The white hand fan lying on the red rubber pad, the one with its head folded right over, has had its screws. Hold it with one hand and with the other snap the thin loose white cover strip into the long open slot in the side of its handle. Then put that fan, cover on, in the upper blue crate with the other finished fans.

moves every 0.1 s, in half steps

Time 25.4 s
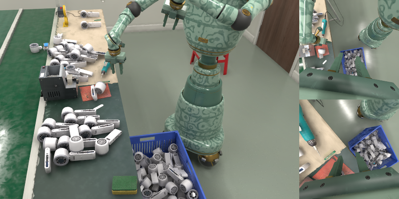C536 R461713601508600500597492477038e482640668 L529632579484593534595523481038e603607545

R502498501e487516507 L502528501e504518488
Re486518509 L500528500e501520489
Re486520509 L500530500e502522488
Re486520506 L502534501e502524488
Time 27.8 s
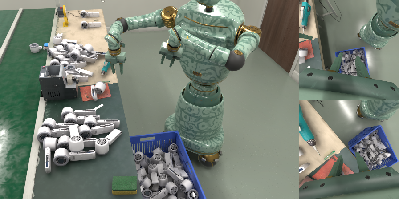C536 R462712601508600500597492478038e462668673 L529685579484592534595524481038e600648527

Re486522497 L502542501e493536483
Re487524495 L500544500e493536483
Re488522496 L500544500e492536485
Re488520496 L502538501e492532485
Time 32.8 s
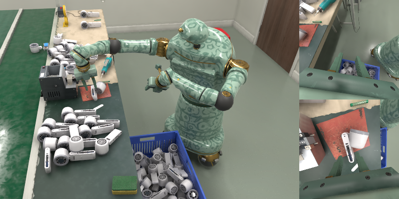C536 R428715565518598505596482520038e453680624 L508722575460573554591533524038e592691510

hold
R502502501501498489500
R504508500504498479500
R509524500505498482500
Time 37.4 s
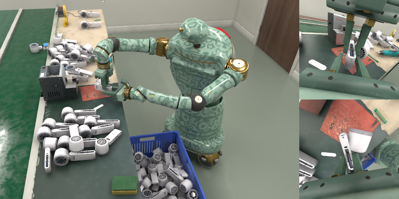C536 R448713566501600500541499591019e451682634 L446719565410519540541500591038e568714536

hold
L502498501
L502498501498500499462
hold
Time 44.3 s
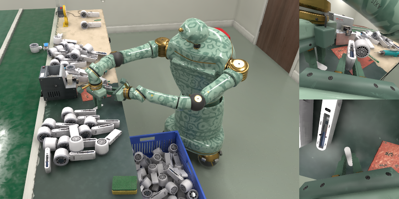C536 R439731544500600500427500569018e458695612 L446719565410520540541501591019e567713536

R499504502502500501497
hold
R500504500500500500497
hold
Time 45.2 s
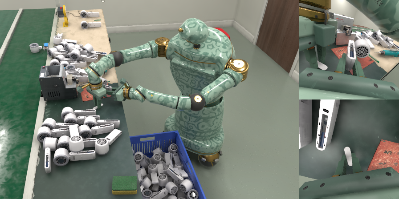C536 R439729545500600501431499572016e457694612 L446719565410520540541501591019e567713536

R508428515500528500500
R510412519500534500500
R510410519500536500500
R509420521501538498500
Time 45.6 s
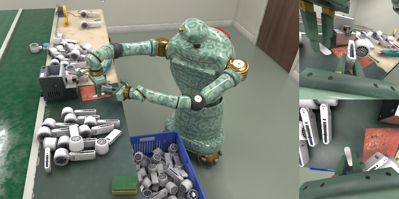C536 R441711548500600500451500587017e457682615 L446719565410520540541501591019e567713536

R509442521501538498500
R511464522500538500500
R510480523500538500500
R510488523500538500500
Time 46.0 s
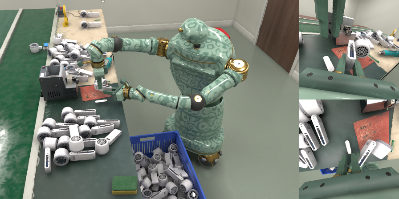C536 R443704553500600500478500597014e456674620 L446719565410520540541501591019e567713536

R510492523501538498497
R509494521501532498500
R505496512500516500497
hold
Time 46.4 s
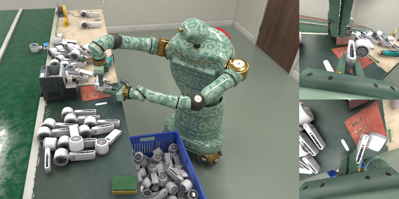C536 R444703556500600500496500600005e455672624 L446719565410520540541501591019e567713536

R502498501500500500497
hold
R502498501500500500532
R500508500500496500500 L515498510500504500500
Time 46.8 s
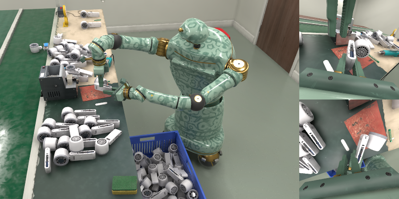C536 R444704556500600500496500600028e455672624 L446719565411520540541501591019e567713536

R498522495500490500500 L534498525500512500500
R496538491500482500500 L544500532502516501500
R495548488500478500500 L544498532502516501500
R494550490499478502500 L533498524
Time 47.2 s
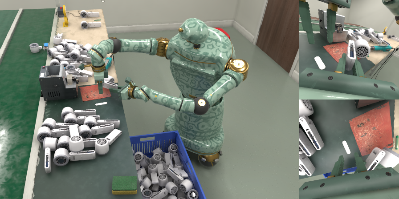C536 R443713554500600500482500598032e454678623 L455719571415520549550501587019e572716532

R496544491499478502500 L516498513500506500500
R497536494500482500500
R498530495500486500500
R499518497
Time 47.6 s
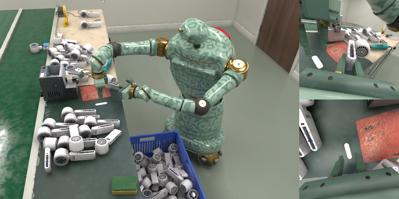C536 R442720552500600500471500596032e454684621 L456719572416520550551501586019e573717531

hold
hold
R500502500500500500497
R500520500
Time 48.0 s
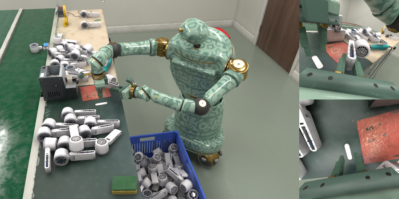C536 R442721552500600500470500595029e454685621 L456719572416520550551501586019e573717531

R503538499
R503540499497498501500
R500532500
R500524500500500500500
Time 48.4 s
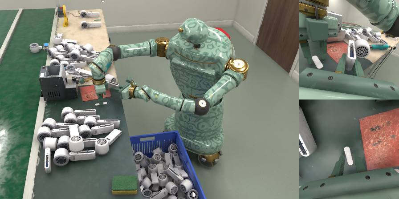C536 R442729552500600499469501595029e453690622 L456719572416520550551501586019e573717531

R502516501
R502508501
R502504501
hold
R502504501500500500497
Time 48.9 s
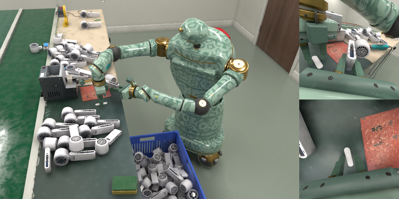C536 R442731552500600500469500595029e453691622 L456719572416520550551501586019e573717531

hold
R502504501500500500497
hold
R502504501500500500497
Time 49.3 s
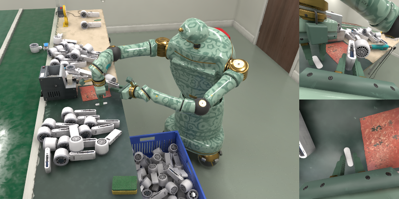C536 R442731552500600500469500595024e453691622 L456719572416520550551501586019e573717531

hold
R502504501500500500497
hold
R502504501500500500497
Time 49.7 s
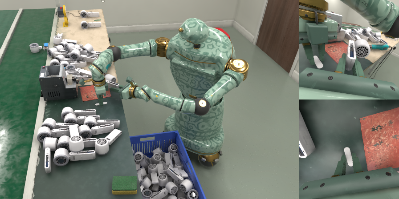C536 R442731552500600500469500595019e453691622 L456719572416520550551501586019e573717531

hold
R502504501500500500497
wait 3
R504480502500506500500
R504452505500514500500 L498498499502498501500
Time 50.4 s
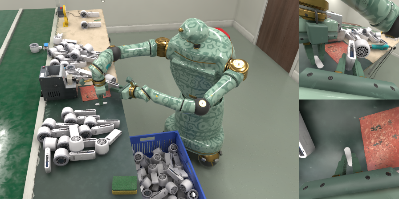C536 R442731552500600500470500595016e453690622 L456719572416520550551501586019e573717531

R507418508500520500500 L490496485502494501500
R509400509500524500500 L479496471500490500500
R510404512500528500500 L473498461500488500500
R510418515500534500500 L470498457502486501500
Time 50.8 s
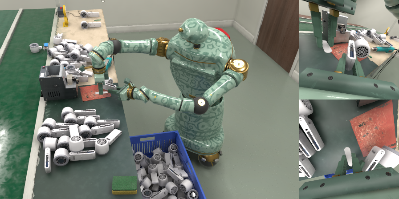C536 R443713553500600500485500599016e454678623 L452719568413520546547500588019e571716533

R512446515500536500500 L473498466502488501500
R514472516500536500500 L480498474499490502500
R514488516501538498500 L490498485
R514492516501538498500
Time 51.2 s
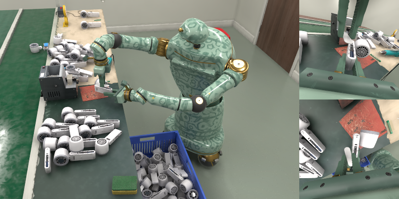C536 R446703557500600500516500599016e455671626 L447719561410519539540501592019e569715535

R514498516500532500500
R512504515500528500500
R510510512500522500500
R507510508498516499500
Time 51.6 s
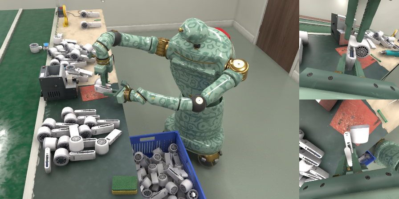C536 R448704560500600500537500593016e454670630 L447719561410519539540501592019e569715535

R504506505
R503500504501502498500
hold
R502498501
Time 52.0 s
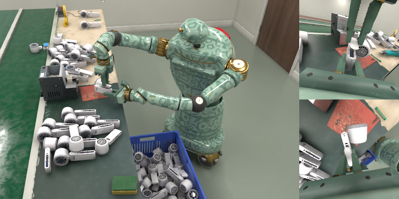C536 R449705561501600500540500591016e454670631 L447719561410519539540501592019e569715535

hold
hold
R502512501499500502500
R502524501498498504500
R502522501
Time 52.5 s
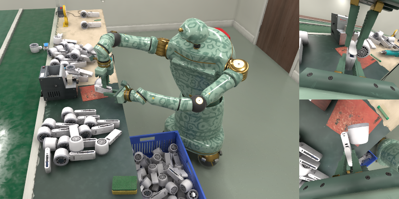C536 R449708560500600499540501592016e453672631 L447719561410519539540500592019e569715535

R502512501500500500507
R502504501500500500500
hold
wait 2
R501492503
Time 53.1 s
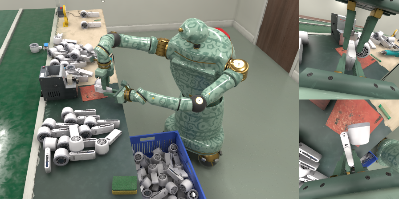C536 R449710560499600499540501592023e453673631 L447719561410519539540501592019e569715535

R501486503
R502488501
hold
hold
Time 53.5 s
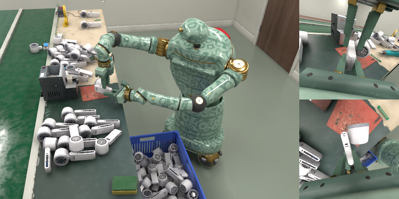C536 R449708560499600499540501592023e453672631 L447719561410519539540500592019e569715535

hold
R502498501500500500477
hold
hold
hold
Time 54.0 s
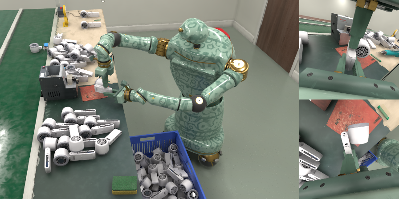C536 R449708560500600499540501592000e453672631 L447719561410519539540500592019e569715535

R501500503
R501504503
R501510503
R501516503
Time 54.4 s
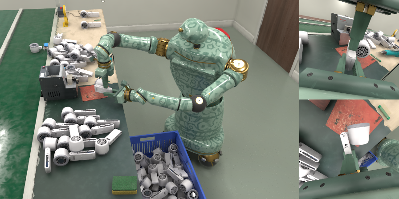C536 R449710561500600499540501592000e453673632 L447719561410520539540501592019e569715535

R501520503
R502526501 L500492500502500501500
R502528501
R501526503503500499500
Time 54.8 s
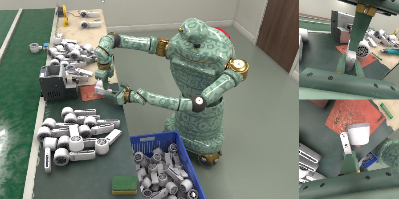C536 R449712560500600498540502592000e452674632 L447721560410521539540500592019e569715535

R503526504
hold
hold
hold
R503488504
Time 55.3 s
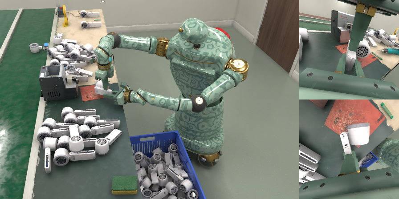C536 R449712560500600499540501592000e452674632 L447721560410521539540500592019e569715535

R503454504 L504476505
R504440502 L528488503501502503500
R502442501 L555502504500504500500
R502464501 L582502507500508500500
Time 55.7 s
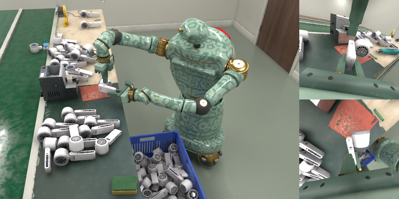C536 R449701561500600500540500592000e454668630 L455718561411519540541500591019e573715530

L602502513500510500500e579498426
L611504513500510500500
L613508512501510498500
L610524510500512496500
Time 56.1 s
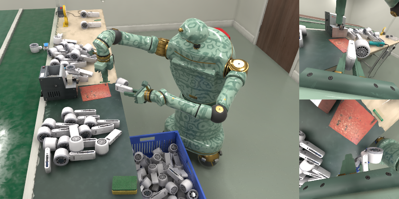C536 R449701561500600500540500592000e455667630 L478719563414519546547500588019e591715515

L605542507497512492500
L589566503498510487500
L571588499496508482500
L556602496497506480500
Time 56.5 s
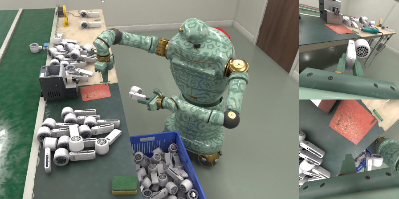C536 R449701561500600500540500592000e455667630 L495735563419529551553497585019e606719510

L548608494496504478500
L545608492496504478500
L545606492495506479500
L545606492495506479500
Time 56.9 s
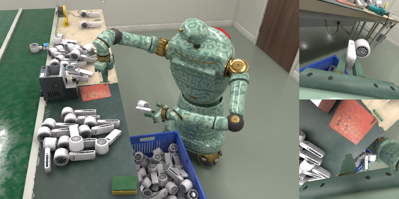C536 R449701561500600500540500592000e455667630 L505758561427543553555491583019e613726511

L546606490495504479500
L546604490495504479500
L545604492497504480500
L545602492497504480500
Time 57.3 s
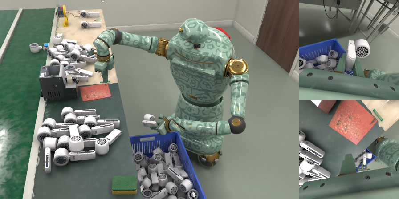C536 R449701561500600500540500592000e455667630 L514781559436555554556485582019e617732514

L547602493496504482500
L548600494497504485500
L550598495498504486500
L549598496498504487500
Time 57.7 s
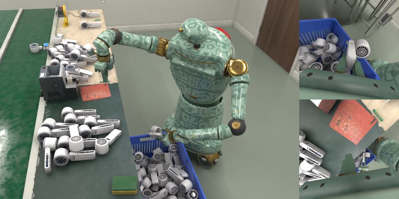C536 R449701561500600500540500592000e455667630 L525803558445563555556480580019e621739519

L546596499497504489500
L536588501
L525578500500502496500
L513560500
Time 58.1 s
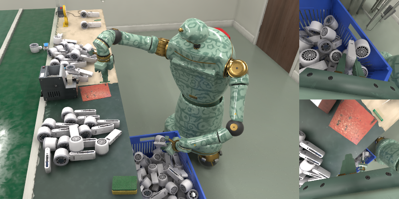C536 R449700561500600500540500592000e455667630 L532822558449566556557477579019e622747526

L503542499498500499500
L500522500
hold
L500498500
hold
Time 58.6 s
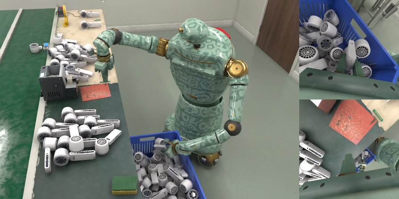C536 R449700561500600500540500592000e455667630 L532827558449566555557478579019e620750529

L500498500502500501508
L500500500
L500502500
L500504500
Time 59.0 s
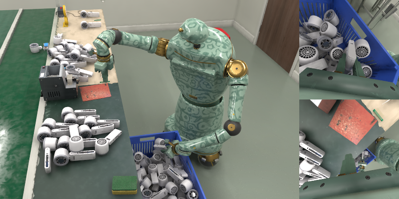C536 R449701561500600500540500592000e455667630 L532827558449566555557478579020e620750530

L502504501
L502504501
hold
L499502502
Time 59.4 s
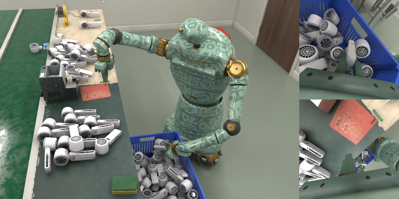C536 R449701561500600500540500592000e455667630 L532828558449566555557477579020e620751530

L500504500
L502504501
L500504500
L499504502
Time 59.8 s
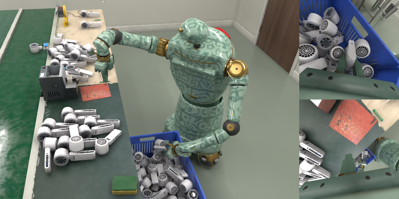C536 R449701561500600500540500592000e455667630 L532830558449566555557477579020e619751531

L500502500
L500502500
L500504500
L500504500
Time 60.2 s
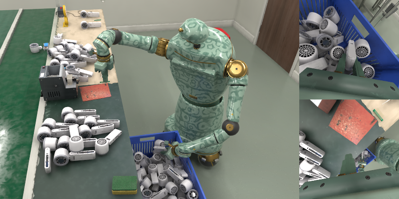C536 R449701561500600500540500592000e455667630 L532831558449566555557478579020e618752532

L502502501
L502504501
L500504500
L500504500
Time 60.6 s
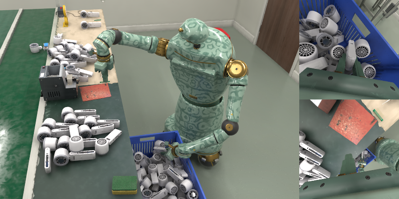C536 R449701561500600500540500592000e455667630 L532832558449566555557477579020e618753533

L502498501
hold
hold
hold
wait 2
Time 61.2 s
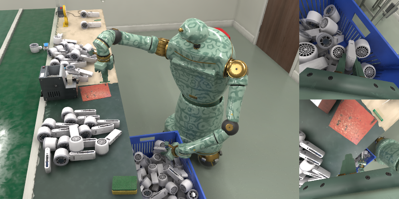C536 R449701561500600500540500592000e455667630 L532832558449566555557477579020e618753533

L500498500500500500519
hold
hold
hold
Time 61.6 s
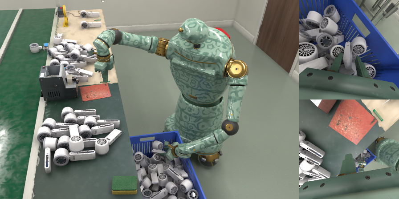C536 R449701561500600500540500592000e455667630 L532832558449566555557477579039e618753533

L503496499
L509482491
L516464482
L526442473
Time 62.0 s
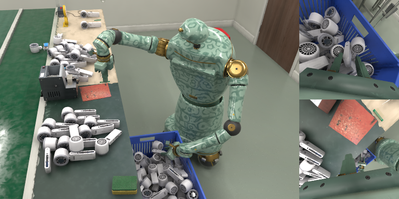C536 R449701561500600500540500592000e455667630 L534829556449566555557477579039e621751530

L529424470
L525412475
L519406481
L516402486
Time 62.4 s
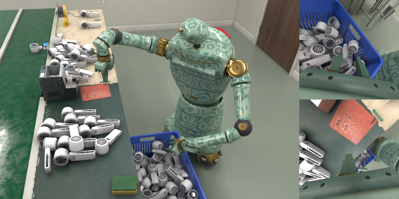C536 R449701561500600500540500592000e455667630 L539810550449566555557478579039e631741520

L515404490
L512414490500502500500
L509426491
L508440493
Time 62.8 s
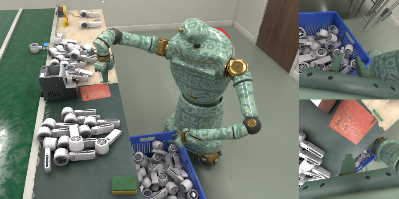C536 R449701561500600500540500592000e455667630 L542792548449566555557478579039e637730513

L506456497
L504476497
L500492500
L500498500500500500500
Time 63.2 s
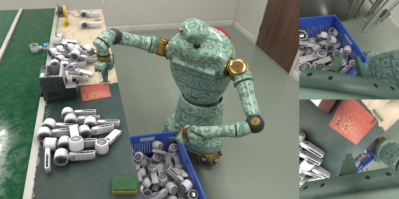C536 R449701561500600500540500592000e455667630 L542786547449566555557478579039e639727512

hold
hold
R502498501500500500538
hold
